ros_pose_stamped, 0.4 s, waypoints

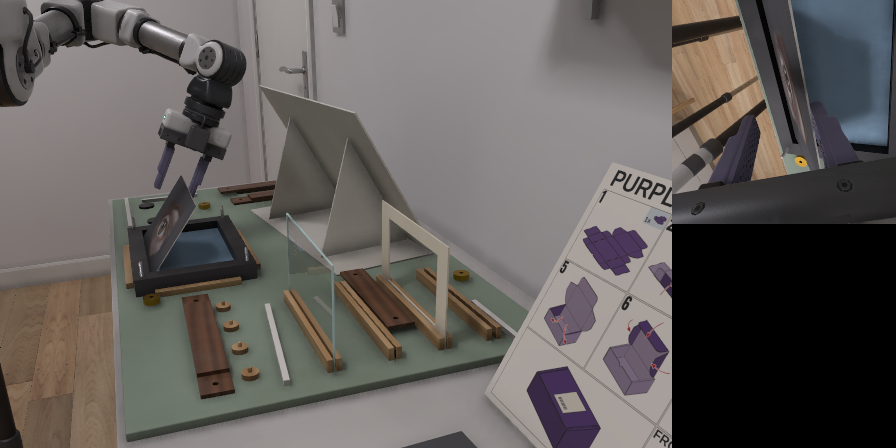R 488 56 147, -44 -1 -90, 90 1 -44, 46. Base. Camera 421 -1123 456, 27 91 -32, 95 -30 -4
pose: {position: {x: 0.4877, y: 0.0558, z: 0.1470}, orientation: {x: -0.684, y: -0.694, z: 0.159, w: 0.157}}
gripper: {position: 0.0463}
base: {forward: 0.0000, left: 0.0000, turn_left: 0.000}

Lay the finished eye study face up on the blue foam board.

pose: {position: {x: 0.5495, y: 0.0563, z: 0.0657}, orientation: {x: -0.692, y: -0.701, z: 0.124, w: 0.121}}
